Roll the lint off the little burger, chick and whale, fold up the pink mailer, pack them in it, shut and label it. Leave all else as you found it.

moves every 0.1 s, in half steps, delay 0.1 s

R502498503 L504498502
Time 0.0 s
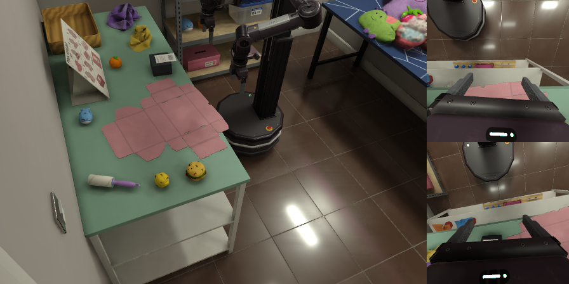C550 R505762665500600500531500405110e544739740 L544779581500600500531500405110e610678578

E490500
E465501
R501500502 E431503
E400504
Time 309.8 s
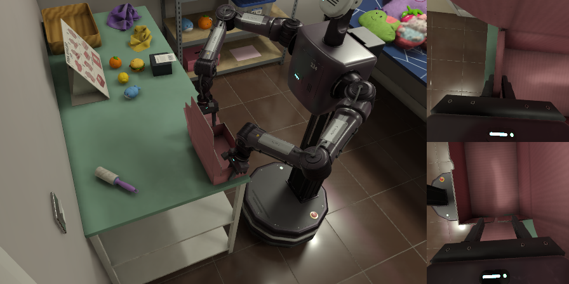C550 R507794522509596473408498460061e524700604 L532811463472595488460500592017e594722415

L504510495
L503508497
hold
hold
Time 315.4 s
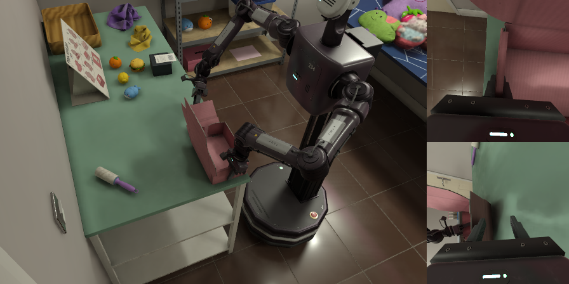C550 R492799555486551415477582553055e552707637 L531811463473596488461500592009e594721415

R513492486
R520486459500500500529
R525482441
R529482432500500500522
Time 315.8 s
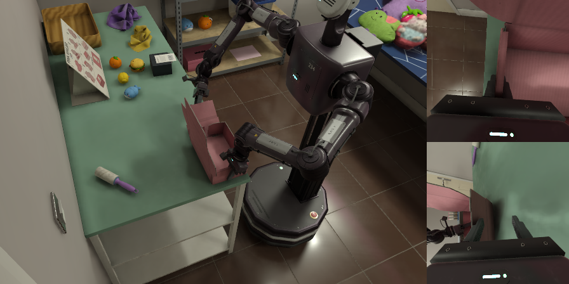C550 R493799554485551415478582553063e553706638 L531811463473596488461500592009e594721415

R532484425
R537486418500500500494
R539484414
R539484414500500500488
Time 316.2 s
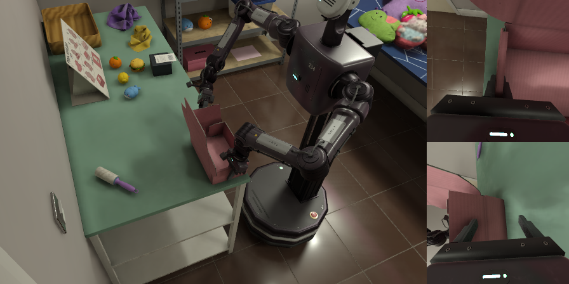C550 R499795538486551415478582553092e551707636 L531811463473596488461500592009e594721415

R534488426
R529496438504500502500
R521508457520500509500
R513516475539498517493e470496474 L503506499
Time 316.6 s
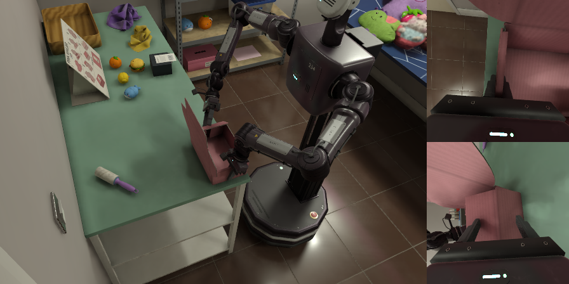C550 R506793522485551415478582553080e546710632 L531811463473596489461500592009e594721415

R508518486551498522500e461492464
R508518486560498524492e446492444
R507524490564498523500
R506526492562496522496
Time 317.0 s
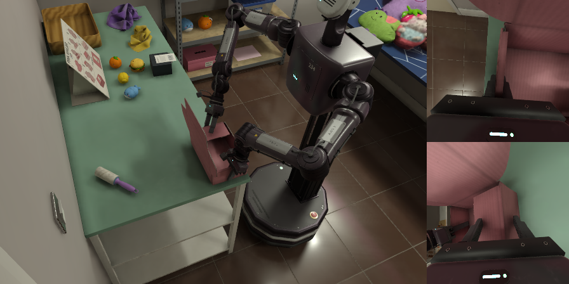C550 R508797517475576440468552579066e538708625 L532811463474596488460500592009e594721415

R505532498560496517500
R502536501552498511490
R498536506537498501490
R498534506524498491490
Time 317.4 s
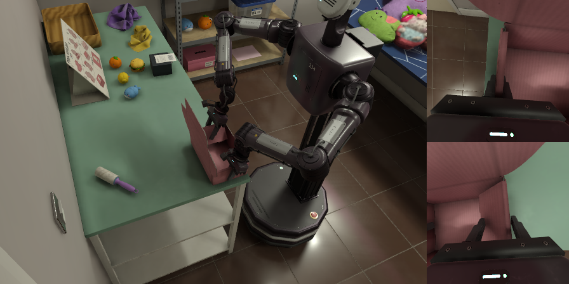C550 R509802517464590477461508592055e524708603 L532811462474596488460501592009e594721415

R494532515515500485490
R495530517507500483490
R492522525504500486466
R492510525501502492464
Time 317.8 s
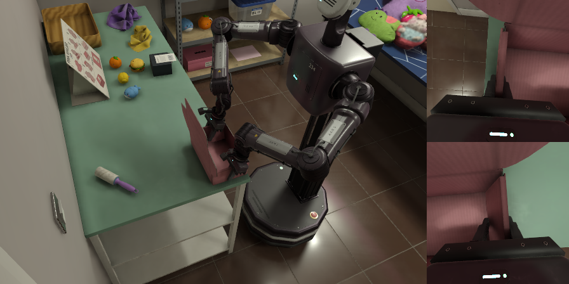C550 R507808520472595488461499592036e522710595 L532811463473596488460500592009e594721415

R495504515
R499506508503500499500
hold
R501506503500500500497
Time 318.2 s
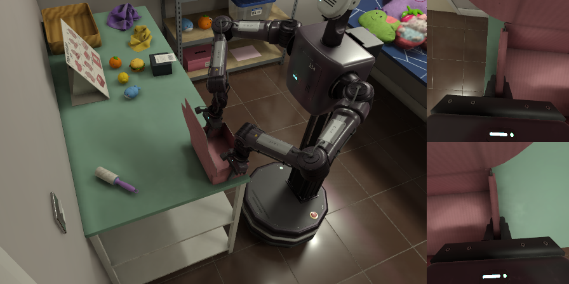C550 R506809523475596489461500592009e523709598 L532811463473596488461500592009e594721415

R501510503
R501514503499500502500
R501522503
R501530503499500502505
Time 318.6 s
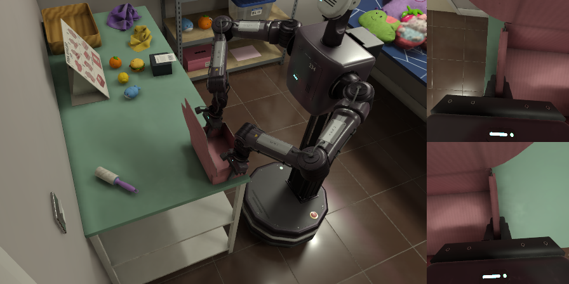C550 R506809523474596489461500592009e523709598 L532811463473596488461500592009e594721415

R501536503e498510488
R503536503
R501536503
R501538503
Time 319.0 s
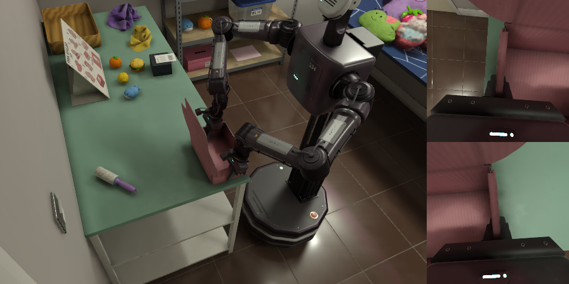C550 R506811523474596489461500592010e522710597 L532811463473596488461500592009e594721415

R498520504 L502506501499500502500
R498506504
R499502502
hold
